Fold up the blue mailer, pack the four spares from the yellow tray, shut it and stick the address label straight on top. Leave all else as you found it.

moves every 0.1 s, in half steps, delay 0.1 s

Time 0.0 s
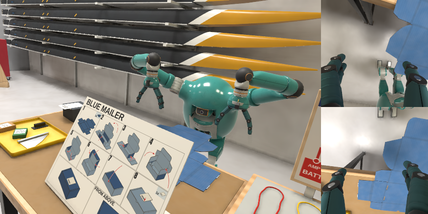C517 R492582533500600500588500453126t500425646i512574647m488574647e467537601 L591583478499600500411499546126t500575645i512426647m488426647e662538500

hold
R516516515500504500500 L500514506500504500500
R540540539500510500500 L501536519500510500500
R554554556500514500500 L501550525500514500500
R557556561500516500500 L498552527501516498500
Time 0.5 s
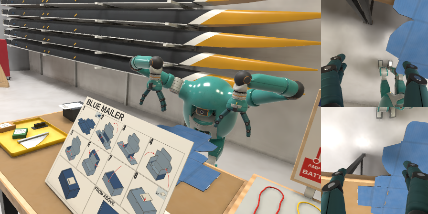C517 R498587538500600500586500449126t500425646i512574647m488574647e466538603 L591588480499600500414499551126t500575645i512426647m488426647e663539499

R559558560500516500500 L499554525501516498500
R557558559501514498500e497498518 L499554525500516500500
R546554547501512498500e512468516 L500552521500512500500
R529548530501508498500e524444516 L500548515500508500500
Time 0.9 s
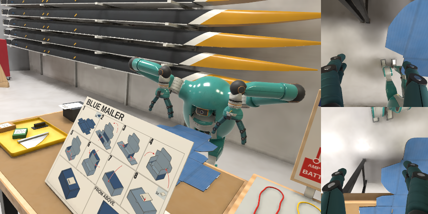C517 R511601551499600500579500439126t500425646i512574647m488574647e465537609 L591601486500600500421500561126t500575645i512426647m488426647e665544498

R516546515501504498500e531440507 L500546506500506500500
R505552506e523464494 L499552502
R496556499e513486485 L496554499
R489540488e503502482 L489538488
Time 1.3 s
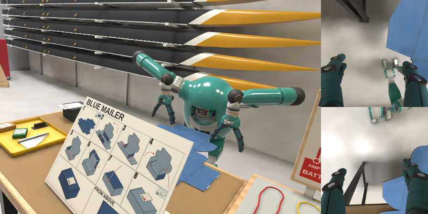C517 R513613553500600500578500437126t500425646i512574647m488574647e470529608 L591613487500600500422500563126t500575645i512426647m488426647e664547497

R482514476e494516486 L480514475
R476500468e489524488 L474502467
R474500467500502500500e488526490 L474500467
R476500468e491522489 L474500467
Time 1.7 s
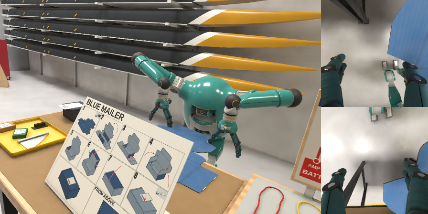C517 R509614548500600500578500437126t500425646i512574647m488574647e468532606 L586615482500600500422500563126t500575646i512426647m488426647e660548495

R478500470e491524489 L478500470
R482500478e492520491 L482500478
R489500486e493514496 L489500486
R501494498e496508501 L500494500
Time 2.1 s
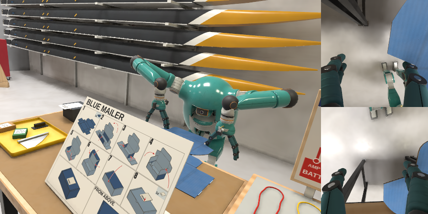C517 R505614542500600500578500437126t500425646i512574647m488574647e466537603 L582614476500600500422500563126t500575646i512426647m488426647e654549493

R507486511e496506507 L507486511
R509460513e496502513 L509460511
R506438508e498496514 L507438506
R503452503e500496508 L503452503
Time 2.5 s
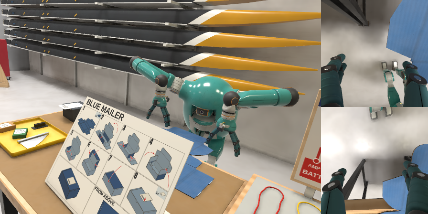C517 R506608544500600500578500437126t500425646i512574647m488574647e465538605 L583608478500600500422500563126t500575646i512426647m488426647e656547494

Re499500502 L501482502
L500498500
hold
hold
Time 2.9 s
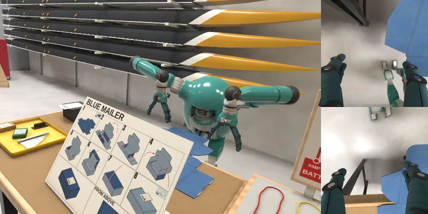C517 R506604544500600500578500437126t500425646i512574647m488574647e465537606 L583604478500600500422500563126t500575646i512426647m488426647e656545495

R500494500e496504499 L500494500e501500498
R500482500e492504498 L500482500e501502496
R500468500e492496498 L500470500e501498496
R500458500e494488498 L500458500e501490498
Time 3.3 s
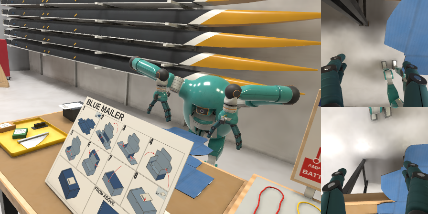C517 R506600544500600500578500437126t500425646i512574647m488574647e464538605 L583600478500600500422500563126t500575646i512426647m488426647e656545494

R500450500498500501500e496482499 L500448500e499484498
R500446500e498478499 L500446500498500499500e498478499
R502450501e500472500 L500452500e498474501
R502458501e501472498 L500458500e498474501
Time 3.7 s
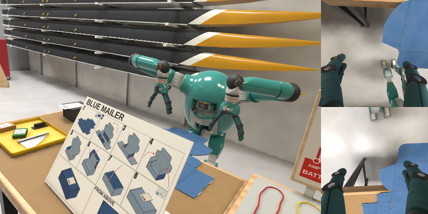C517 R506589544499600499577500437126t500425646i512574647m488574647e464533606 L583589478500600499422501563126t500575646i512426647m488426647e656540494

R500460500e501472498 L500460500e498472501
R498456499e500468500 L498454499e498468501
R500452500e502466501 L500452500e497468503
R500458500e502468499 L500458500e499470504
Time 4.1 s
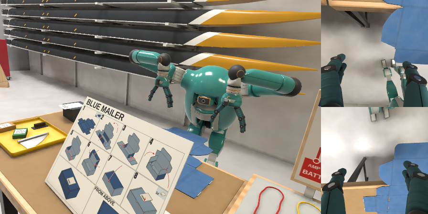C517 R506579544499600499577500437126t500425646i512574647m488574647e464526606 L583579478500600499422501563126t500575646i512426647m488426647e655533495

R500460500e502470499 L500460500e499468504
R501458498e502470501 L500458500e499468504
R500462500e502472501 L500462500e499472504
R500462500e502472501 L500462500e499472504
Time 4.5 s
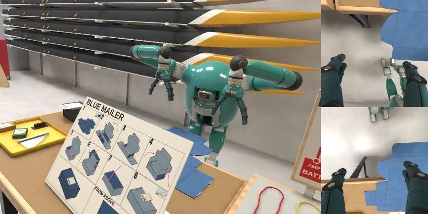C517 R506570544499600499577500437126t500425646i512574647m488574647e464519606 L583570478500600499422501563126t500575646i512426647m488426647e655527496

R500462500e502474499 L500464500e496472505
R500470500e502474501 L500472500e498474506
R500486500502500499500 L498488499502500501500
R501500498e501504498 L498500499e496502501
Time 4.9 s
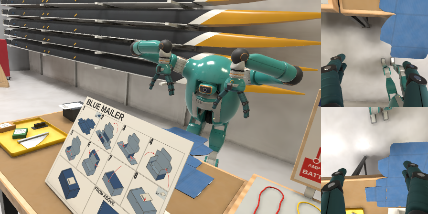C517 R506564544499600499577500437126t500425646i512574647m488574647e465515606 L583564478500600499422500563126t500575646i512426647m488426647e654522497

Re499510496 L500506500
hold
hold
hold
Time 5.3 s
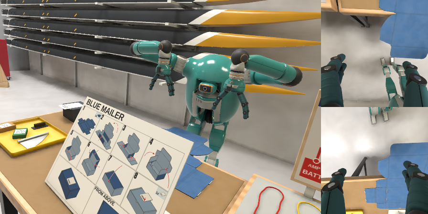C517 R506564544500600500578500437126t500425646i512574647m488574647e465515605 L583565478500600500422500563126t500575646i512426647m488426647e654523496

R497496495491464502500t500505500i500495500m500495500 L532504526516494524500t500495500i500505500m500505500
R495494490482430503500t500512500i500488500m500488500 L563510555531486549500t500488500i500512500m500512500
R498490491480418502500m500489500 L578510565538482560500t500488500i500512500m500512500
R497490489480418502500t500510499i500490499m500489499 L576510567538484560500t500490500i500511500m500511500
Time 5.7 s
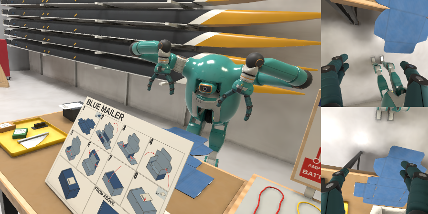C517 R506563542501600490596497473111t500435646i512563647m488563647e463517608 L593566487472594517422467554111t500565646i512437647m488437647e678527503

R491492487480416504500t500507500i500489500m500489500 L573512568540484560500t500493500i500511500m500511500
R491492489480416504500t500506500i500489500m500489500 L568510566538484555500t500495500i500511500m500511500
R493492489482418505500t500506500i500495500m500495500 L542502540523490536500t500495500i500511500m500511500
R493492488482418503500t500506500i500496500m500496500e495502524 Lt500494500i500511500m500511500
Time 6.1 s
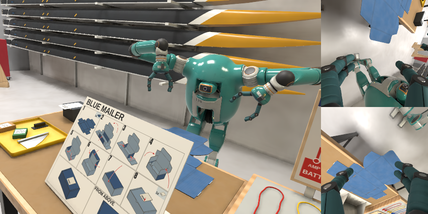C517 R504562540506598479596500528093t500442646i512553647m488552647e462518613 L605568499440573532436432535093t500558646i512448647m488448647e701522520

R492494485480418502500t500507500i500496500m500496500 Lt500492500i500511500m500511500
R492494485480418502500t500500501 Lt500492500i500511500m500511500
R493492488480418504500t500511501i500487500m500487500 L502502501t500491500i500512500m500512500
R491490487480416504500t500502500i500499500m500499500 L502500501500498500500t500491500i500505500m500505500
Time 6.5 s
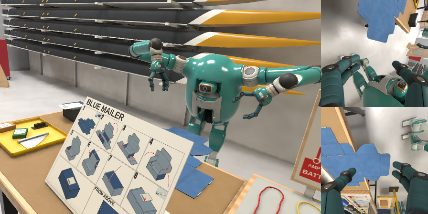C517 R503560537520594474556511582081t500449647i512547647m488547647e460521618 L606568500438571533438429534068t500548646i512462647m488462647e703520523

R492494485480416504500t500501499i500499500m500499500 Lt500491500i500505500m500505500
R492494485480416502500t500498499i500505500m500505500 Lt500491500i500503500m500503500
R492492485480418502500 Lt500500499i500502499m500502499
R494492486482422503500 Lt500492498i500509498m500509498
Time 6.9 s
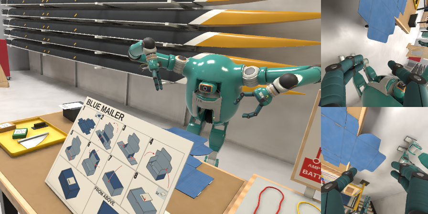C517 R501559534532592476505523597079t500451646i512547647m488546647e460524616 L606568500437571533437429533055t500539646i512467647m488467647e703519523

R497496491489452503500 Lt500496500i500501500m500501500
R499500498495482503500 Lt500495500
Lt500493499i500503500m500503500
Lt500499500i500499500m500499500
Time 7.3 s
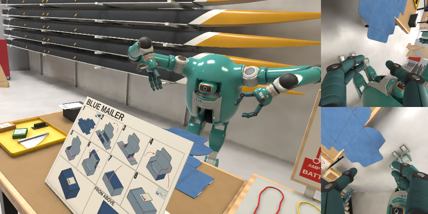C517 R501558533537591481476530592080t500451646i512548647m488548647e461527612 L606568500437571533437429533046t500533645i512469647m488469647e703519523

hold
B507503495
Li500498500m500498500 B519509487
B532515479
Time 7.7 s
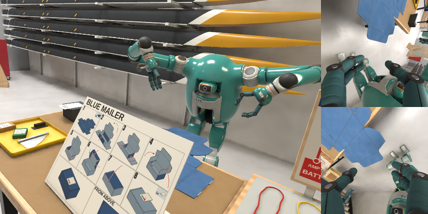C517 R499557532537591479478530593080t500451646i512548647m488548647e460527611 L604567497438571533438429534047t500533645i512469646m488469646e701519518

B543520472
R500502492501500498500 B551523467
B554525465
B553525465
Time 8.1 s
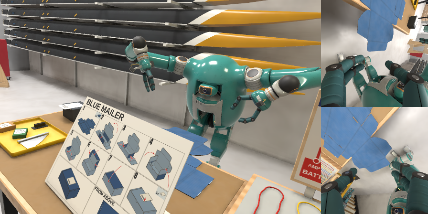C517 R491558519535591477485530594080t500451646i512548647m488548647e459527605 L592568477441571539441429539048t500533645i512468646m488468646e693519495

B549522467
B541518472
B531514480
B518508488
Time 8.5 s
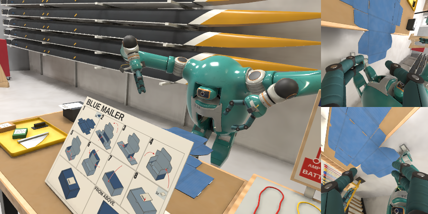C517 R480558507533591474494530595080t500451646i512548647m488548647e457527595 L577568455445571544445429544048t500533645i512468646m488468646e679519463

hold
hold
hold
hold
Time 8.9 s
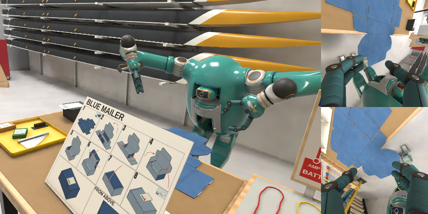C517 R479558507533591473496530595080t500451646i512548647m488548647e456527593 L575568454445571545445429545048t500533645i512468646m488468646e675519457

hold
hold
hold
R489532461507520485500 L493552504513494519500
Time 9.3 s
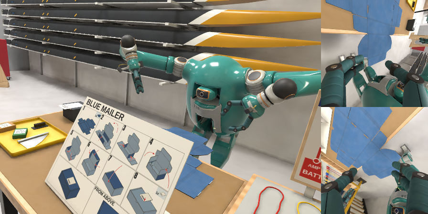C517 R479558507533591473496530595080t500451646i512548647m488548647e456527593 L575568453445571545445429545048t500533645i512468646m488468646e675519457

R476566420513538471500 L486606506524488537500
R472582400517546463500 L483632501529484542500
R471578401517546465500 L483626501529482542500
R470578405517548465500 L479618508524484537500
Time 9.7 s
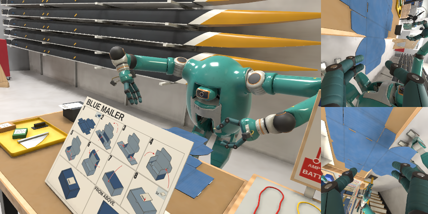C517 R473573488546584471531516594080t500451646i512548647m488548647e457537577 L571592454424542550465409523048t500533645i512468646m488468646e675534454

R472578406517548465500 L469606514518488530500
R476580407516544469500 L453586517509492517500e472604496
R483582409512538474500 L444564521505496506500e462572493
R506588418507524483500 L435534528e459548490
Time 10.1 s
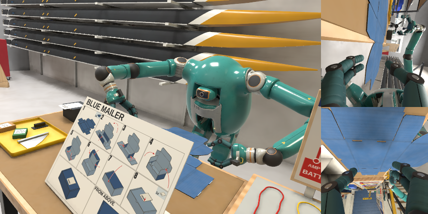C517 R468590468555575464560495580080t500451646i512548647m488548647e465547558 L561611457416526548478403512048t500533645i512468646m488468646e670557454

R523592430502512494500 L431516536498500499500e462534488
R522578454 L430506539e460526486
R511556478 L435500537e460520488
R500546492 L460496523e475510492
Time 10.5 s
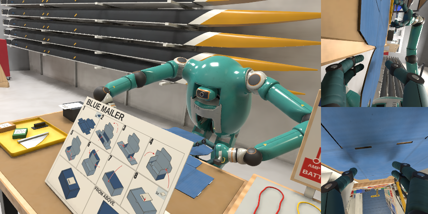C517 R472606458555574462564492577080t500451646i512548647m488548647e474553546 L548613465416526548478403513048t500533645i512468646m488468646e663563452

R501540498 L487494509e493498496
R500526500 L498468499502498499500
Ri500499500 L495440494508496494500
L488444484524492484500
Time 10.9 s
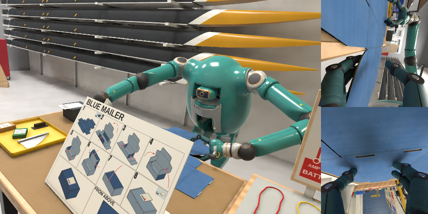C517 R472610457555574461564493576080t500451646i512549646m488548647e478555542 L544606466416526547476404510048t500533645i512467646m488468646e661560449

R501520502 L482462476537488476500
Ri500498501 L476470470544484472500i500502500
L474472467549482469500i500503500
L471470464550480465500m500503500
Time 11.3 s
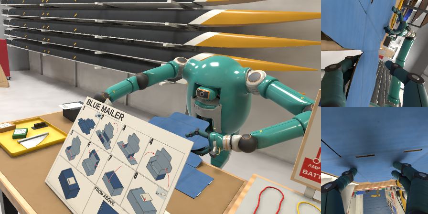C517 R472610457555574461564493576080t500451645i512549646m488548647e477555543 L541600462417528547459410482051t500533645i512465647m488465646e658554447

Ri500498501 L470468462549480461500i500504500
L468466459550478459500i500504500m500505500e458440479
Ri500497502 L467470459548478458500i500505500m500506500
Rt500499500 L463474455544478459500m500507500
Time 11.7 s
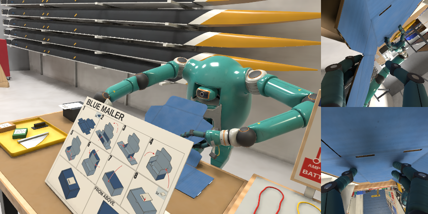C517 R472610457555574461564493576080t500451645i512549646m488548647e477555543 L536593455419535547442439446051t500533645i512466647m488465647e650544443

L462478453542480456500i500505499
L456486445539480453500m500506499
R500520500 L450492437535478454500
Rt500501500 L446500431524484463500
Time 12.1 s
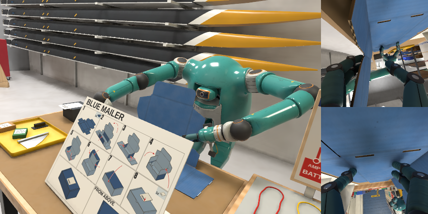C517 R472610457555574461564492576080t500450645i512548647m488548647e477555543 L528589445426546549438480424048t500533645i512468647m488468647e638535440

L451508439511492476500
L495506482495506488500m500502500
L546502527483520495500m500498500e527468502
Rt500500501 L572506545471530500500m500497500e553462504
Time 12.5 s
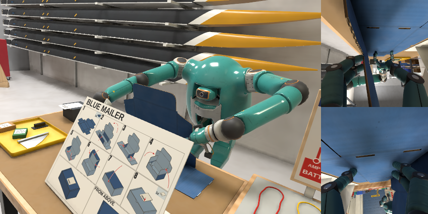C517 R472610457556574461564492576080t500451645i512549647m488548647e478555542 L524590438433555550436493423046t500533645i512468647m488472646e624532439

Ri500497500 L577518542461534503500m500497500e557462507
L569532529455538505500i500501500m500498501e550478507
L551538511453538509500i500498500e532490505
Re505506497 L527548487461538513500i500497500
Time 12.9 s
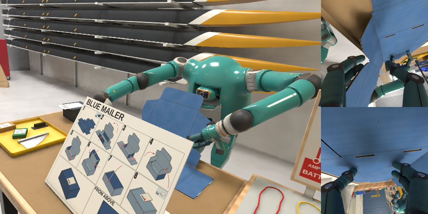C517 R472610457555574461564493576080t500451646i512549647m488548647e478555542 L541596446444569546419467451047t500533645i512471646m488467647e637525440

L502542467470534516500
L479516460484520510500
R501520502502498501500 L462474461494508505500
L451458475m500501499
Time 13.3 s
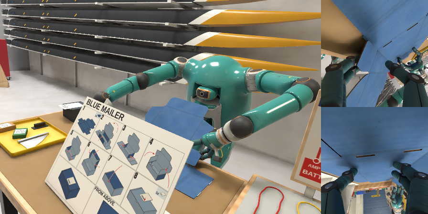C517 R472610457555574461564493576080t500451646i512549646m488548647e478555542 L539600439446571545416455470049t500533645i512468646m488466647e634529440

Ri500496501 L445458490m500503499
Ri500495501 L442464514
Rt500499500 L447474530m500504499
L468488524m500505499
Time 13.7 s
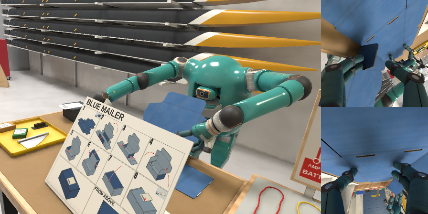C517 R472610457555573461564493576080t500451646i512549647m488548647e478555542 L526591441446571546416455471049t500533645i512468646m488466647e624527440

hold
hold
Ri500495501
hold
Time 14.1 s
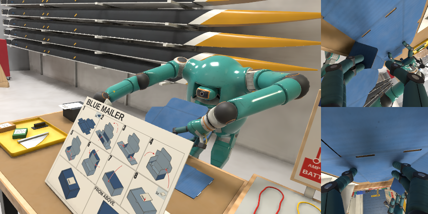C517 R472610457555573461564492576080t500451646i512549647m488548647e478555542 L525590442446571545416455471048t500533645i512468646m488469646e623526440

hold
hold
L497504497
Ri500494501 Lm500500501
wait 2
Ri500494500
